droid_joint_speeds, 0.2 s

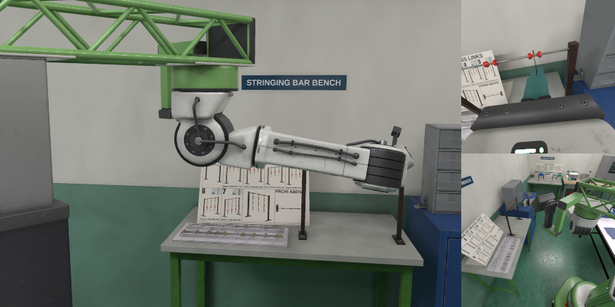R joints 54 81 -101 87 48 3 -147, 1074 -24 1099, 79 59 -15, 60 -80 0, 0. Torso joints 428. Base. Camera -325 -743 1337, 69 71 -14, 71 -70 0

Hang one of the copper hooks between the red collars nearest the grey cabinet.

[-0.07, 0.01, 0.00, -0.07, 0.01, 0.01, 0.02, 1.00, 0.000, 0.000, 0.000, 0.00]
